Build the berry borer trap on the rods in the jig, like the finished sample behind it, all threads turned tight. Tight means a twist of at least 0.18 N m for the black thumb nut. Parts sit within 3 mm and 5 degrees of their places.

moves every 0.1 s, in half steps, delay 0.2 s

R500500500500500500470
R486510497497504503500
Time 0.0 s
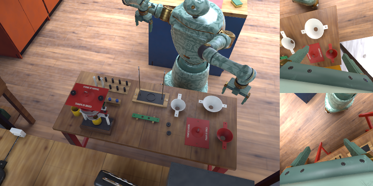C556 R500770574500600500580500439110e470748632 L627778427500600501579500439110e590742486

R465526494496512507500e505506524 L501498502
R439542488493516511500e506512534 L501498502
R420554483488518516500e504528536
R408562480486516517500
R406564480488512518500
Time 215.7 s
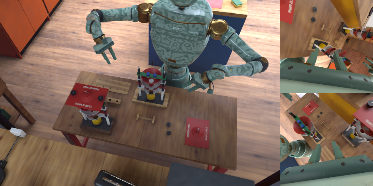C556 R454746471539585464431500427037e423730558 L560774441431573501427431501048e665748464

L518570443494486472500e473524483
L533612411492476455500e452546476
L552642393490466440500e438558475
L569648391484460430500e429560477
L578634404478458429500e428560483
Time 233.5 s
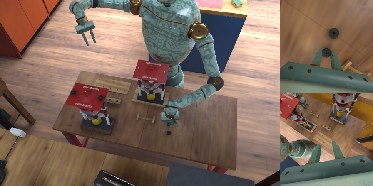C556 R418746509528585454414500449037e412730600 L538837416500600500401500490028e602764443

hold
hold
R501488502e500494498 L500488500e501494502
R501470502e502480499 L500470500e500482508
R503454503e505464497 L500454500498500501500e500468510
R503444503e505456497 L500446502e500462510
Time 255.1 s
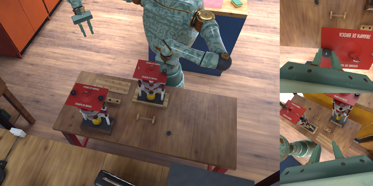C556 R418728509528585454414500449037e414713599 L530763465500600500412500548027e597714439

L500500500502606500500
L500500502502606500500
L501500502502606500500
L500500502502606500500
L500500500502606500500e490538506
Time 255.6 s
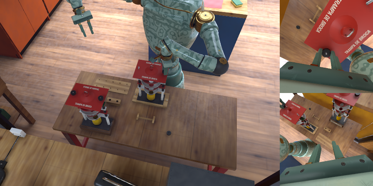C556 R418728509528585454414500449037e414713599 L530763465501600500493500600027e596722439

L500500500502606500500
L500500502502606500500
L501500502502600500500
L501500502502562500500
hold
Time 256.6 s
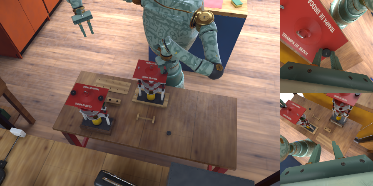C556 R418728509528585454414500449037e414713599 L530763465500600500593500537027e593733441

L501498502
L501498502500476500500
L502498500500434500500
L500500500500404500500e507476496
L500500500500394500500
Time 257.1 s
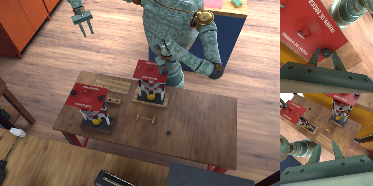C556 R418728509528585454414500449037e414713599 L530763465500600500590500543040e593733441

L500498500500394500500
L500498500500394500500
L502498500500394500500
L502498500500394500500
L500498500498394500500e503474497
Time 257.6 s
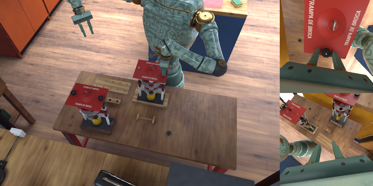C556 R418728509528585454414500449037e414713599 L530763465500600500518500598040e596725439

L500500502500394500500
L500500502500394500500
L502498500500394500500
L502498500500394500500
L502498500500394498500
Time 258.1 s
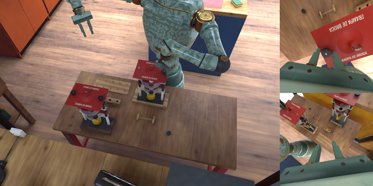C556 R418728509528585454414500449037e414713599 L530763465500600500428500569040e597717439

L500500500500394498500
L500500500500394500500
L500498502498394500500
L501498502498392500500
L502500500500394500500
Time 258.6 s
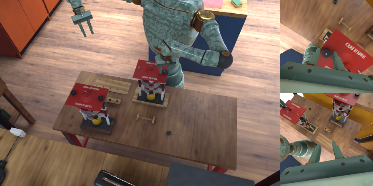C556 R418728509528585454414500449037e414713599 L530763465500600500403500477040e598709439

L502500500500394500500
L500498500500392500500
L500498500500394500500
L500498500500394500500
L500500502500392500500
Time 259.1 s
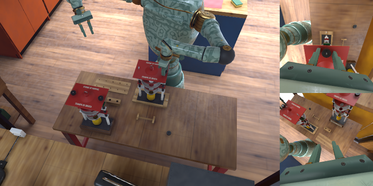C556 R418728509528585454414500449037e414713599 L530763465500600500467500406040e598702440

L501500502500394500500
L502498500500394500500
L500498500500394500500
L500498500500394500500e497478505
L502500500500394500500
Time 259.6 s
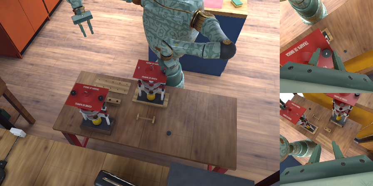C556 R418728509528585454414500449037e414713599 L530763465500600500561499421040e597694441

L502500500500394500500
L500500502500394500500
L500498502500394500500
L500498500500416500500
L502498500500458500500
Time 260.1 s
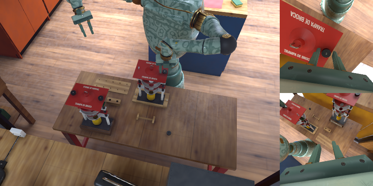C556 R418728509528585454414500449037e414713599 L530763465501600500600499507040e596687443

hold
hold
hold
L500500502500544500482
L500500500500588500500
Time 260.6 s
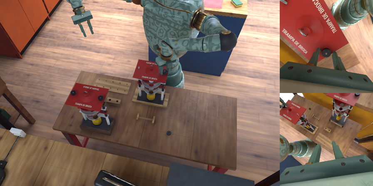C556 R418728509528585454414500449037e414713599 L530763465501600500590499544040e595684444

L500500500500606500500
L500500500500608500500
L500500500502608500500
L500500498502608500491
L500500500500606502500
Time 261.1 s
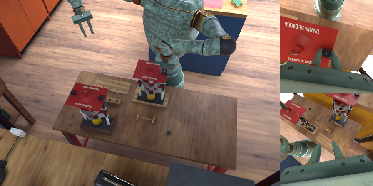C556 R418728509528585454414500449037e414713599 L530763465501600500594499465028e596690442

L500500500500606502500
L500500500500608500500
L500500500502606500500
L500500502502606500500
L500500500500606500500
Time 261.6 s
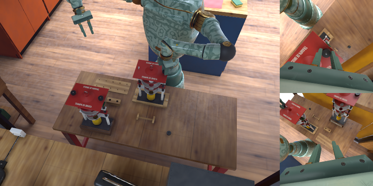C556 R418728509528585454414500449037e414713599 L530763465501600500521500402028e597697440

L500500500500606500500
L500500500500606500500
L500500500502608500500
L500500500502608500500
L500500502502606500500
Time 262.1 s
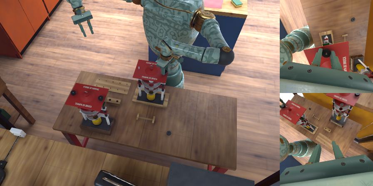C556 R418728509528585454414500449037e414713599 L530763465501600500430500429027e598704439

L500500502500606500500
L500500502500606502500
L500500502502606500500e500534498
L500500502502606500500
L500500500501606502500
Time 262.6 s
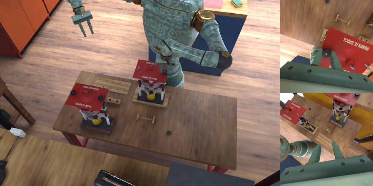C556 R418728509528585454414500449037e414713599 L530763465501600500402501520027e597711439

L500500500501606502500
L502500500501606502500
L501500502502608500500
L501500502502606500500
L502500500502606500500e495536505
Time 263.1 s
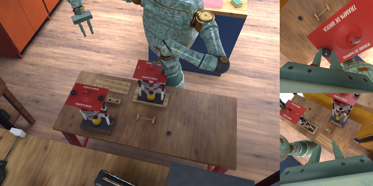C556 R418728509528584454414500449037e414713599 L530763464500600500463500593027e597719439

L502500500502608500500
L502500500502606500500
L502500500502606500500
L502500500500606500500
L502500500500598500500e488536507
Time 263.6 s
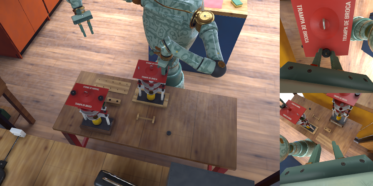C556 R418728509528584454414500449037e414713599 L530763465500600500558500581027e595728440

L502500500500562500500
L500500500500524500500
hold
hold
L502500500500498500513
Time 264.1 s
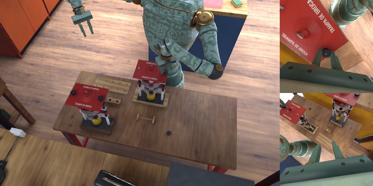C556 R418728509528584454414500449037e414713599 L530763465500600500593500536027e593734441

hold
hold
hold
L500498500500494500500
L500498500500456500500
L500498502500416500500
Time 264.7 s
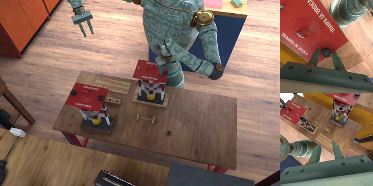C556 R418728509528585454414500449037e414713599 L530763465500600500593500537040e593734441

L500498502500398500500
L502500500500396500500
L502500500500394500500
L500498500500394500500
L500498500500394500500
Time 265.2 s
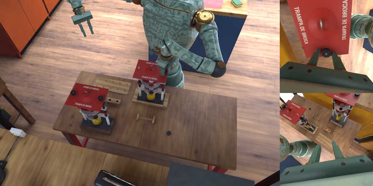C556 R418728509528585454414500449037e414713599 L530763465500600500547500588040e595727440

L500498500500396500500e507476497
L501498502500396500500
L502500500500396500500
L502500500500394500500
L500498500500394500500
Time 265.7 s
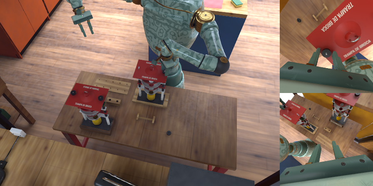C556 R418728509528585454414500449037e414713599 L530763465500600500452500588040e597719439

L500498502500394498500
L500498502500396498500
L500500500498396500500
L502500500498394500500
L502498500500394500500
